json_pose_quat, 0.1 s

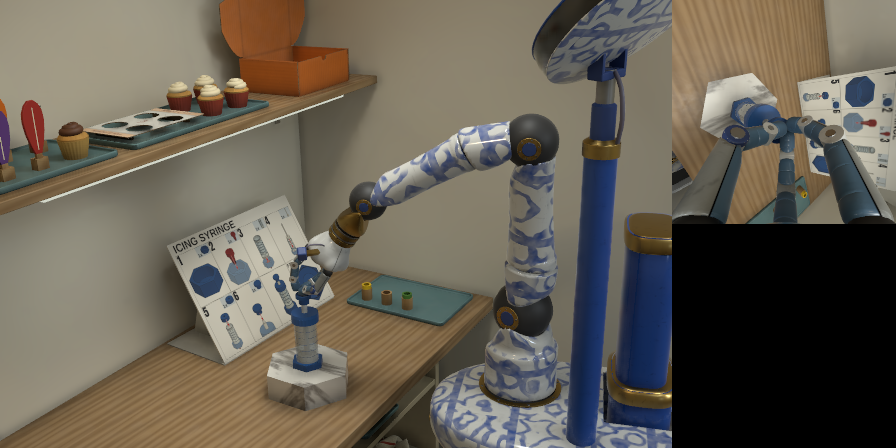R 502 11 233, 59 -3 -81, 42 -84 35, 2, tips 0 -5 143, 10 6 147, -6 8 145. Camera -40 1457 940, 29 -89 -35, -96 -29 -4
{"arm": {"position": [0.502, 0.011, 0.233], "rotation": [0.104, 0.912, 0.266, 0.294], "gripper": 0.002, "thumb": [0.000, -0.005, 0.143], "index": [0.010, 0.006, 0.147], "middle": [-0.006, 0.008, 0.145]}}

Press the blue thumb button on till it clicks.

{"arm": {"position": [0.501, 0.009, 0.220], "rotation": [0.103, 0.914, 0.266, 0.288], "gripper": 0.009, "thumb": [0.000, -0.015, 0.148], "middle": [-0.011, 0.005, 0.147]}}
